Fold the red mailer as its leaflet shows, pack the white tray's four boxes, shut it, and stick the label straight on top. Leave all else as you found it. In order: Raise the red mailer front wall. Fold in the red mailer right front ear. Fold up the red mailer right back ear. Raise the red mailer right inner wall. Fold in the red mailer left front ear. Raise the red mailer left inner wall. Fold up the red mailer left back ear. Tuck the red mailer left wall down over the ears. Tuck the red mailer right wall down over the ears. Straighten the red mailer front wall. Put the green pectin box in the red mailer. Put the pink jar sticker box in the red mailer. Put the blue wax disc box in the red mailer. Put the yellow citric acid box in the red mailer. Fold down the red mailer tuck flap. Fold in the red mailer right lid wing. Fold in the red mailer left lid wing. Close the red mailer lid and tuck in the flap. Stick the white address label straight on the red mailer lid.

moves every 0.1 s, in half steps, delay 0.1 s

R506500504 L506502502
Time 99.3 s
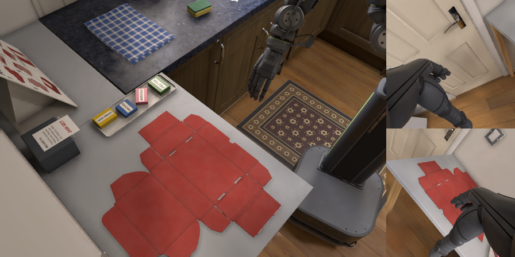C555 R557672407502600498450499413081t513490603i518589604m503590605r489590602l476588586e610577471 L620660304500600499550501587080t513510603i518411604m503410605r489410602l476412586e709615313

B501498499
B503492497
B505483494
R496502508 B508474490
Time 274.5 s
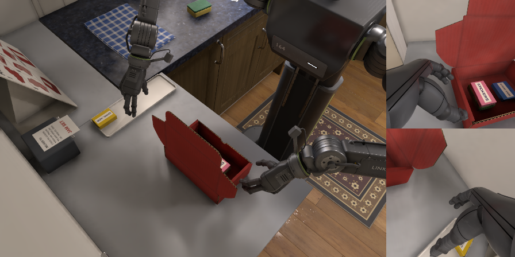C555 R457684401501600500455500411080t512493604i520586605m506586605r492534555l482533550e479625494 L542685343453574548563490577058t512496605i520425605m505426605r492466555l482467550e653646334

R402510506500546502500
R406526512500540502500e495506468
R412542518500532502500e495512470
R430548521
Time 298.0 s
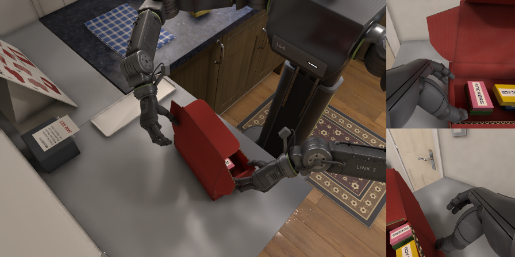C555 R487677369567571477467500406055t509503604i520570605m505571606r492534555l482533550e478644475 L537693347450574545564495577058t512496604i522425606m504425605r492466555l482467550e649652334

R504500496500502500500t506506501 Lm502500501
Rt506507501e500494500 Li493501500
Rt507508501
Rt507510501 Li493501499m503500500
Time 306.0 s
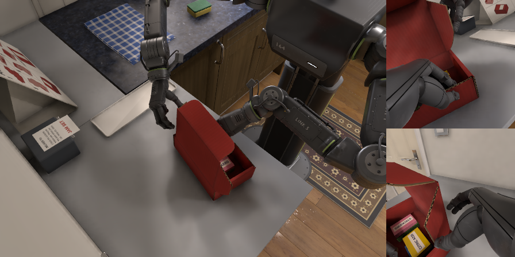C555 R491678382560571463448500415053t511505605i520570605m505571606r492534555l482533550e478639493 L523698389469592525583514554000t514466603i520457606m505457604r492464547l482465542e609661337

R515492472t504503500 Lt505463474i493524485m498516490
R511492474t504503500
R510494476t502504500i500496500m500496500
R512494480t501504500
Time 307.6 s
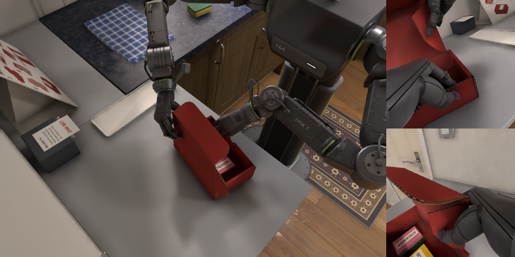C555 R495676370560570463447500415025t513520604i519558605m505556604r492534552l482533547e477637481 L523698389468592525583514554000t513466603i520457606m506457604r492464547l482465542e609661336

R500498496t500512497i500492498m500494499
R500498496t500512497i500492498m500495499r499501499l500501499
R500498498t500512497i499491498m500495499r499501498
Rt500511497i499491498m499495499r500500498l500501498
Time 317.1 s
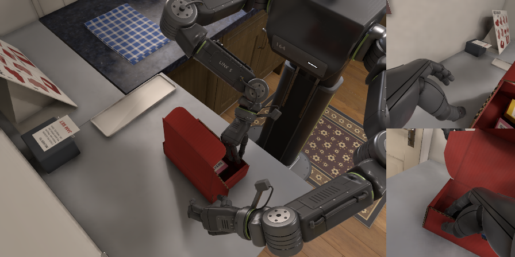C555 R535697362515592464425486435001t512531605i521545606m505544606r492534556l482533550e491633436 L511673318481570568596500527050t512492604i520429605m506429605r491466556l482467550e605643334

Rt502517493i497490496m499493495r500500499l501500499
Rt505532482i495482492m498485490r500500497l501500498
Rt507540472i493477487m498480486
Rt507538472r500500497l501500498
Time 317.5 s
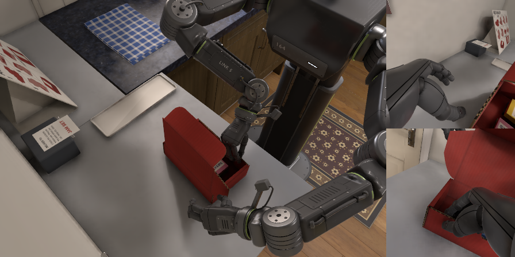C555 R536698362515592464425486435000t513534604i521543606m505543605r492534553l483533549e491633436 L511673318481570568596500527050t512492604i520429605m506429605r491466556l482467550e605643334

Ri492477487l500500498
Rt506538473m498480486r500500498l500500498
Rr500500498l500500498
hold
Rr500500498l500500498
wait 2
Rr500501498l500501499
R500498504
R498498504 L500496506
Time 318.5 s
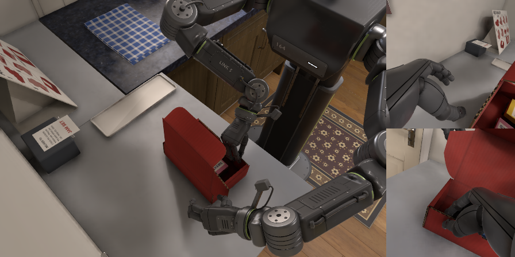C555 R536698362515592464425486435000t513534603i521543606m505543605r492534548l482534544e491633436 L511673318481570568596500527050t512492604i520429605m506429605r491466556l482467550e605643334

hold
Rr499501499l500501499
R500498504
hold
hold
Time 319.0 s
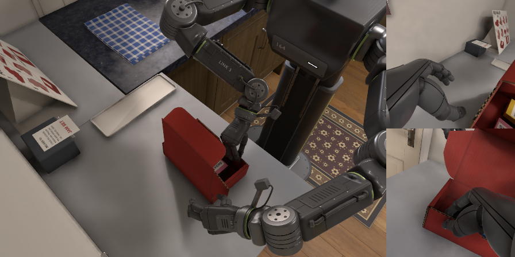C555 R535698362515592464425486435000t513534603i521543606m505543605r491535547l482535543e491633436 L511672319481570568596500527050t512492604i520429605m506429605r491466556l482467550e605643334

R500504502 L508500508500498500500
R500506500 L514502516500496500500
R500506500 L522504522
L526504525
L528508523
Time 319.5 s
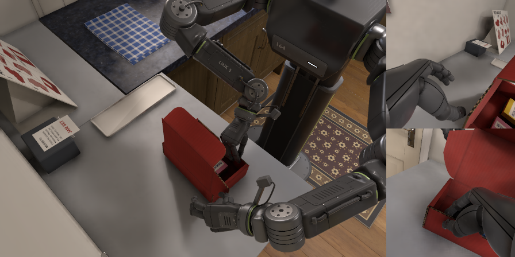C555 R535698362515592463425486435000t513534603i521543606m505543605r491535547l482535543e491634436 L512673321479571568596500529050t512492604i520429605m506429605r491466556l482467550e609643333

L528510523
L528514525t501501501
L527518527t501502501
L525518529
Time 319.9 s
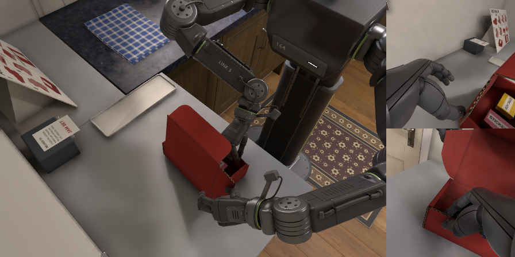C555 R535698362515592463425486435000t513534603i521543606m505543605r491535547l482535543e491634436 L517675325479571568596500529048t513490604i520429605m506429605r491466556l482467550e618645331

L519516530t500504500
L513512532t499505500
L507510534t499506500
L499504534
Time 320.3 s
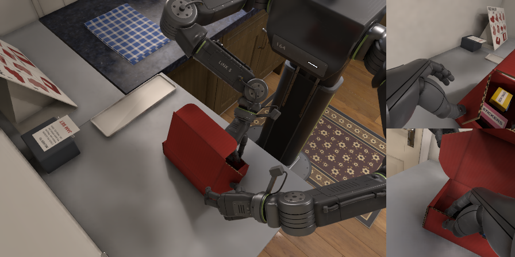C555 R535698362515592463425486435000t513534603i520543606m505543605r491535547l482535543e491634436 L521677329479571568596500529047t513489605i520429605m506429605r491466556l482467550e623646331

L493498532t500506500e498492498
Rt505538474r500501500 L487494530
L483494528t501505500
L482494524t502504500
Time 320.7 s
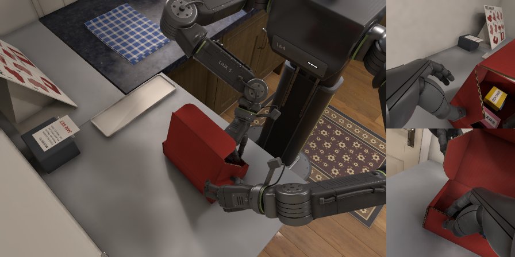C555 R535698362515592463425486435000t513534603i521543606m505543605r491536547l482535543e491634437 L519677334480570568596500529051t511493605i520429605m506429605r491466556l482467550e622645330

L480496520
L480494518t503501500
L480494516t503499500i500504500m500503500
L482494518t502496500m500504500
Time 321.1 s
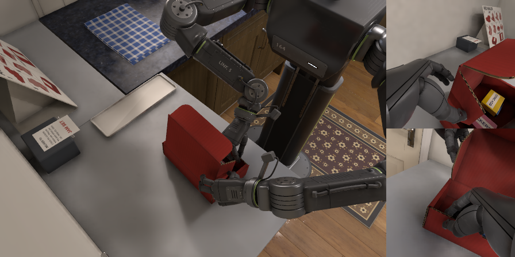C555 R535698362515592463425486435000t512534603i520543606m505543605r491536547l482535543e491634437 L516677337480570568596500529054t511496604i520429605m506429605r491466556l482467550e620644331

L484496518t502493500i500505500m500505500
L486498518t502498500i500501500m500501500
L484498516t502493500i500503500m500502499r500500499l501500499
L484498514i500502500r500500498
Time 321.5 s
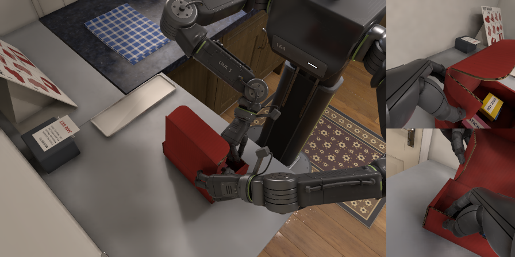C555 R535698362515592463425486435000t512534603i520543606m505543605r491536547l482535543e491634437 L514676339480570568596500529047t511493604i520434605m506433605r491466556l482467550e618644331

L484498510t502492500i500504500m500504500l500500498
L486498508t502492500i500504500m500504500r500499498
L486500506t502491500i500505500m500505500l500499499
L488500504t502490499i500505499m500505499r500499498
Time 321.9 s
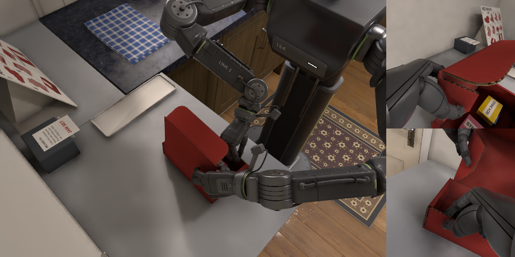C555 R535698362515592463425486435000t512534603i520543606m505543605r491536547l482535543e491634437 L511676341480570568596500529036t511487604i520438605m505438605r491466553l482467548e616644331

L490500502t502490498i500506499m500506499l501500499
L492498502t502489498i500506499m500506499
L492498502t501490498i499506499m500505499l500500499
L492498502t501489498i499507499m500505499
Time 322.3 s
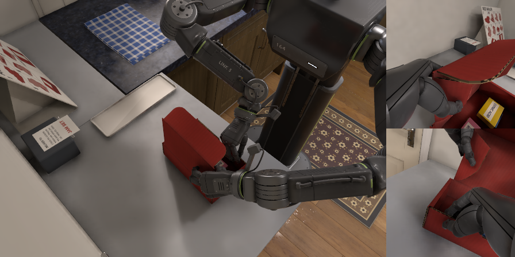C555 R535698362515592463425486435000t513534603i520543606m505543605r491536547l482535543e491634436 L510676341480570568596500529021t512479603i520444604m505445603r491465552l482467547e614644332

L494498500t501490498i499507499m500505499
L496498500t502489498i500507499m499505499r500500499
L496498500t502489497i500508498m499505499l501500499
Lt502489497i499509498m500505499r500500498l501499498
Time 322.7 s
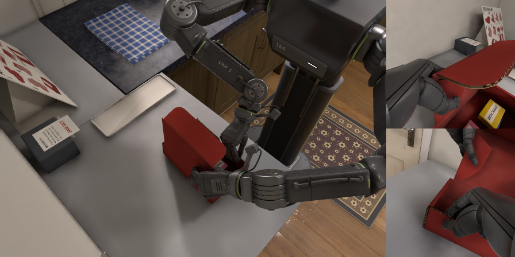C555 R535698362515592463425486435000t513534603i520543606m505543605r491536547l482535543e491634436 L509676341479570568596500529010t512472603i519448604m505450602r491465552l482467547e613645332

Lt501489496i499510497m500505499r500500498
Lt501488496i499511497m500505499r500499498l500500498
Lt502485495i499512496m500506498r500499498l500500498
Lt502483494i498513496m500507498
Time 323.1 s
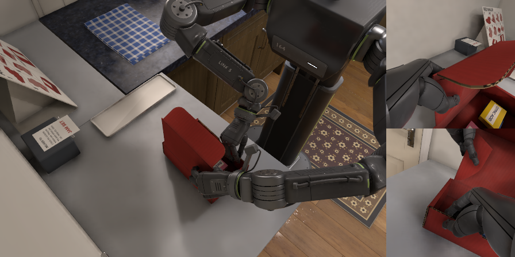C555 R535698362515592463425486435000t513534603i521543606m505543605r491536547l482535543e491634436 L508676340479570568596500529005t513471603i520451605m505454603r492465549l482466544e613645332

Lt502481493i497514495m499508497
Li497513495r500499499l500499500
Lt500487495i498510496m500506497
L502500504t500493498i500505499m500503499
L502500506500502498500t501500500i501500500m501500500r500501500l500501500
L502500508500504498500t500501500i500499500m500499500
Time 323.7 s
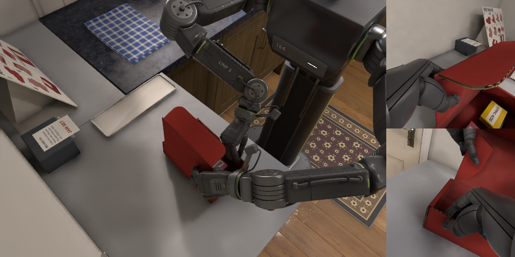C555 R535698362515592463425486435000t513534603i521543606m505543605r491536547l482535543e491634436 L508676340479570568596501529006t513471603i520450606m505455603r492464548l482465543e613645332

L504500508t500501500i500499500m500498500
L506500506t500501500i500499500m500498500
L508500504t500501499i500498499m500497500
Rt505537474i492476486m498481487 L508500502t500508500i500491499m500488501r500501502l501501503
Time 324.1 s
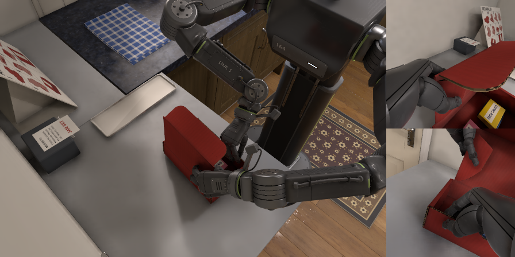C555 R535698362515592463425486435000t513534603i520543606m505543605r491536547l482535543e491634436 L509676341480570568596500528012t513475604i520448606m505452603r492465548l481466543e613645332

L508500500t499515500i500484499m500479501r500501505
L512498496t499522500i500478499m500478501
R500502502 L514498494t500523499i499484500m500484501r500501503l500500504
R500500502t501521490i496487494m499490494 L518498490t500518498i500493500m500493500r500501502
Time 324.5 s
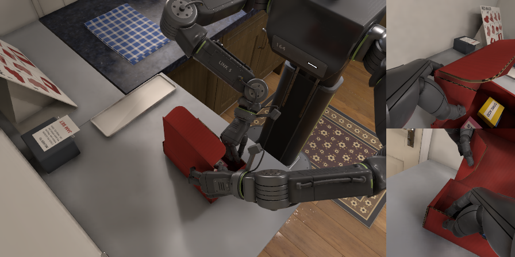C555 R535698362515592463425486435000t513534603i520543606m505543605r491536547l482535543e491634436 L511676340480571568596500528059t512498604i520425605m505428605r492466552l482467547e615645331

Rt500501500i500499500m500499500 L522500484t500503500i500500501r500500502l500500503
Rt500499500i500501500m500501500 L522500480t500494501e516498498
Rt500499500i500502500m501502500 L516500480r500500501e510498500
Rt500499499i500502499m500502499 L520496476t500503501i500493500m500492501r500500501e508496498
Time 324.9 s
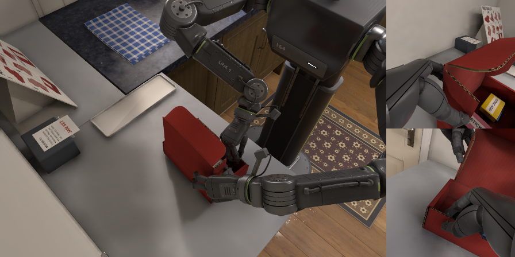C555 R535698362515592463425486435000t513532604i521545606m505544605r491536547l482535543e491634437 L514676338480570568596500528062t512500604i520425606m505426605r492466554l482467550e617645331

Rt500499500i500506501m500503500 L535490465t500511499i500489500m500486500
R502492504t500492500i500511499m500508501r500499503l500500502 L549472457496500498500i500490499m500487500
R502474504t500490500i500515498m500509500l500499503 L555444455490502494500i500493499
R494454512498498500500t500496500i500506498m500504500l500499502e490470520 L545414473482502490500m500497500
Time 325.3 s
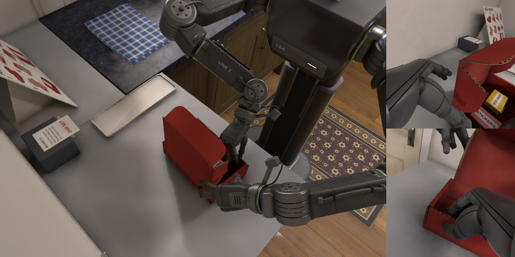C555 R535697362515592464425486435015t513525604i520553606m505552605r491535549l481535545e491633437 L521673330481572567596499528080t512510603i520414605m505411605r492466555l482467550e623642330

R479434526498492500500t500495500i500506499m500506500r500499505l501499504e477452546 L522388498474502483500e502420498
R457434547496484498500t500491500i500508500m500510500l500500503e456452585 L491384532466504479500e474406505
R433452571494474496500t500490500i500509500m500511500r500499504e441466631 L463398561462504475500e444402513
R414474588494468494500m500508500r500500502l500500501e439484667 L438430585462504475500e422416520
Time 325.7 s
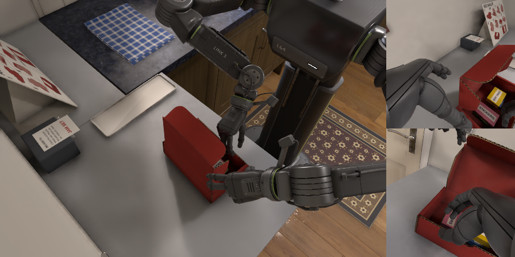C555 R530687368518591463430486430034t513516604i520563605m505562605r492534554l481534548e484626449 L522655332490584554596494527080t512510603i520411604m505410605r492466555l482467550e621628331

R406486596494466494500e450494685 L422462598464504475500e405428530
R402490594494464492500r500500501e470496687 L414482604466504477500e393440540
R398494586494462492500l501500501e488494678 L412492608468504479500e385444552
R394498576494462492500e505494654 L422508596470502483500e395460552
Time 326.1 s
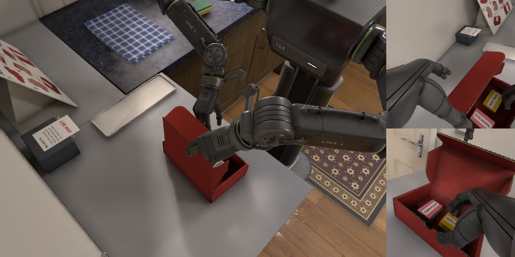C555 R513685384530589465446486417040t513513604i520565605m505566605r492534555l482534549e478625480 L509650348504593536595485526080t512510603i520411604m505410605r492466555l482467550e604617337

R395504564492460492500e514476608 L442530577476502488500e417478544
R405506546492464492500l500499501e517446550 L463544551484502492500
R422506514492476496500e514434492 L483544528
R438506487492488500500e500488484 L498534510
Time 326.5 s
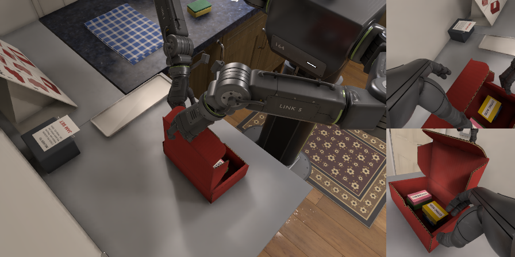C555 R498686393541586470464485408040t513513604i520565605m505566605r492534556l482533550e480619493 L500656359511596525595482527080t512510603i520411604m505410605r492466555l482467550e593614343

R452512477496494502500 L504526500
R462516481498492500500 L504522500
R474526485
R484536486
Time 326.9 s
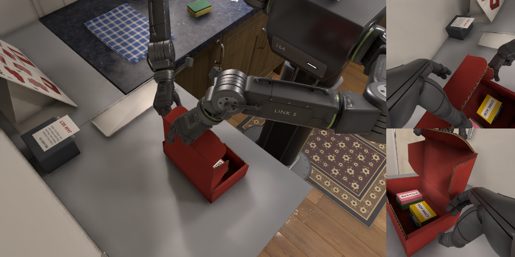C555 R490688389542585470467483407040t513513604i520565605m505566605r492534556l482533550e479625493 L500660359511596525595482527080t512510603i520411604m505410605r492466555l482467550e593615343

R498538486
R504534488 L506500498
R506520494
hold
